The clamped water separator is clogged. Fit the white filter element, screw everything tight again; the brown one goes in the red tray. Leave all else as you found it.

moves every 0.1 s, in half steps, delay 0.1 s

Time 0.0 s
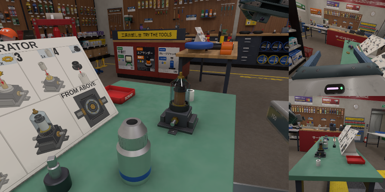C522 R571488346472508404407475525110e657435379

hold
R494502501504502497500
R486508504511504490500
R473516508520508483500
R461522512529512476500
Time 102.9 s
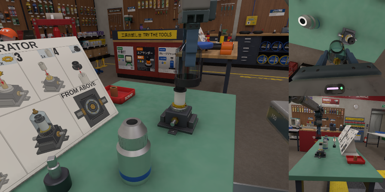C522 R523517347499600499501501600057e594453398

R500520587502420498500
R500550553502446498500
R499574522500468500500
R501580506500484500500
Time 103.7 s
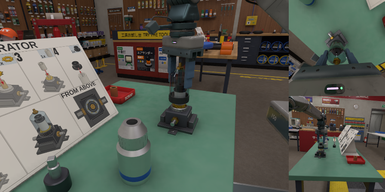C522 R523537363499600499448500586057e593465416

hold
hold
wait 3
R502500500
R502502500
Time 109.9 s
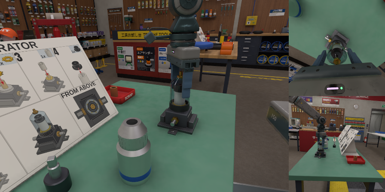C522 R523543363499600499478500598070e601443366

R500500500500472500500
R500498500500426500500
R500496502500394500500
R502498502500382500500
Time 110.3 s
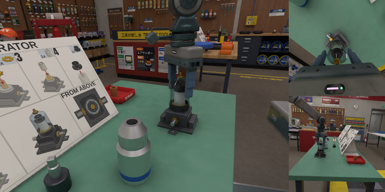C522 R523543363499600499449500586070e601443367

R502500500500382500500
R500500500500382500500
R500500500500382500500
R500500500500380500500
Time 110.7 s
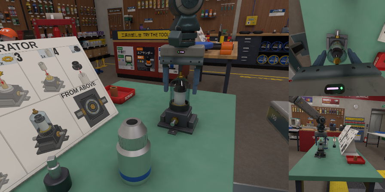C522 R523543363499600499402499521070e601443370

R500500500500380500500e497504525
R500500502502382500500
R500500502502382500500
R500500498500382498500
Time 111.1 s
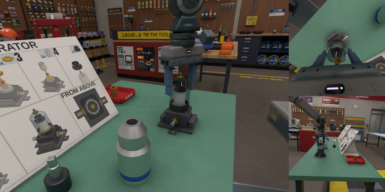C522 R523543363498600500419499442070e601443375

R500502500500382498500
R500502502500382500500
R500500500500380500500e498504529
R500498498500380500500
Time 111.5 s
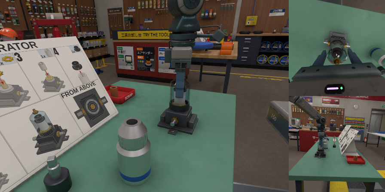C522 R523543363499600499488499401070e601444379

R500500500500382500500
R502500500502382500500
R500500500502382500500e495510533
R498502502500382498500
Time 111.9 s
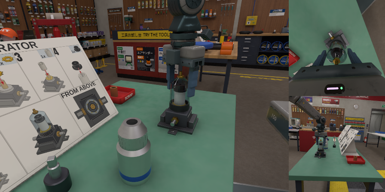C522 R523542362499600500566501425070e600445384

R500502502500382498500
R500500500500382500500
R500500498500382500500
R500500500500382500500e492520544
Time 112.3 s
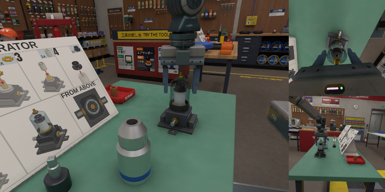C522 R523542363499600499600501497070e599448391

R500502500500380500500
R502500500500380500500
R500500500500382500500
R500500500502382500500
